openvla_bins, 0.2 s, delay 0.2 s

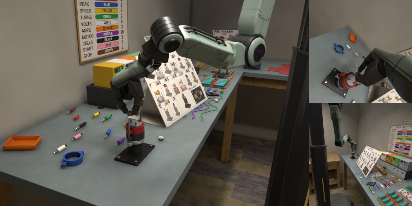R -73 19 812, 7 86 51, -91 -15 38, 2, tips 19 42 149, 21 73 151, 8 53 82, -14 49 73. Base. Camera 443, 1 -94 -34

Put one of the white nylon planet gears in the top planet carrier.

128 132 129 127 128 128 0 128 128 128 128 128 128 128 128 128 128 128 128 128 128 128
